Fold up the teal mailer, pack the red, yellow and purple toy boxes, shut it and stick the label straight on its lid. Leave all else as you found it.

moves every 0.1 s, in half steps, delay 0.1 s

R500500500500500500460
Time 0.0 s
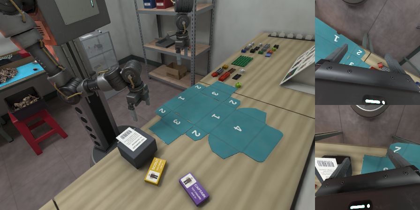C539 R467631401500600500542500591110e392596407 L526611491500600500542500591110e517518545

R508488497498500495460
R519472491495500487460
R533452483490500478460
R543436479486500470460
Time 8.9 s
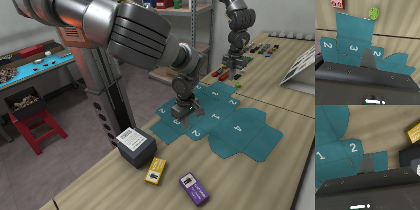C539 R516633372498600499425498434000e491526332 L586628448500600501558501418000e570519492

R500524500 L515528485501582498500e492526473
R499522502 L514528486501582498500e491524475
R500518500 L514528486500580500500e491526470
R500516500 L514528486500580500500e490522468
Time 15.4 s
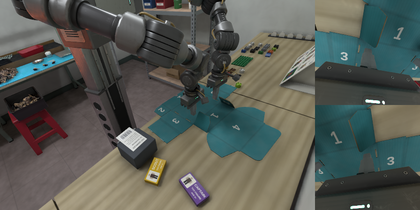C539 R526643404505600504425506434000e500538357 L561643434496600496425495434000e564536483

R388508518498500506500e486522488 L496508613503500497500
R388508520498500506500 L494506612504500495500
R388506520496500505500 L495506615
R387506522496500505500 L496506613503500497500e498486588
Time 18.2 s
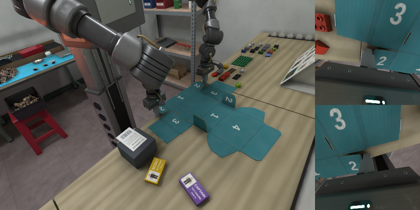C539 R483650413499600500425500434000e492553358 L558650478500600501425501434000e564535520

R514480512522500474500 L485480489478500526500
R518472514524500473500 L483472484476500527500
R521470517521500476500 L479470478477500523500
R530470526512500486500e502488486 L468470472488500514500
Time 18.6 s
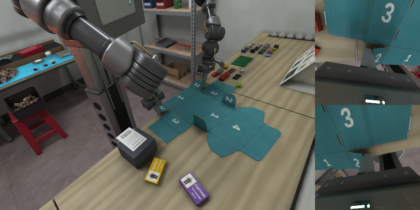C539 R486647416516598515426522436000e488554348 L555647476484598486426479436000e563533527

R540468534e526480522 L461472464
R549472542499500502500e542474550 L452476458500500500500
R551476543495500507500e545472562 L451478458504500495500
R552486546492500510500e546474578 L446486453508500490500
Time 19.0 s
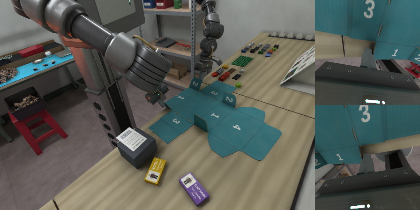C539 R494641422519596518427526437000e490550350 L548641469480597483427474437000e563532528

R552500546488500512500 L444500453512500486500
R549518542488500514500 L449518455513500484500
R545532538488500514500e510514580 L455534462512500486500
R532538528491500511500e495530559 L468540474508500490500
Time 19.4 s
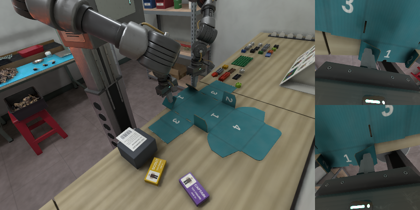C539 R504642431511599510425515435000e498547366 L537642460489599491425486435000e565536515

R518536518493500506500e488532538 L479536483507500494500
R510526508 L489524491
R505512504 L493514495
hold
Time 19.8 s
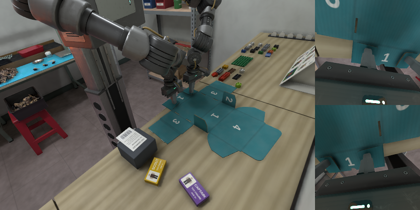C539 R507648435507600506425509435000e497552375 L534648457493600495425491434000e563542505

R500502500
hold
hold
hold
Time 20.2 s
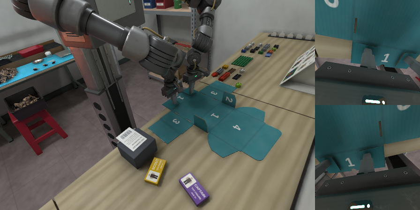C539 R507648435507600506425509434000e497552375 L534649457493600495425491434000e563542505

R506484492 L505484493
R513468479499500502500 L515468485501500498500
R525470452497498503500 L544466468502500496500e515466469
R528482423495498507500 L570480462504500495500
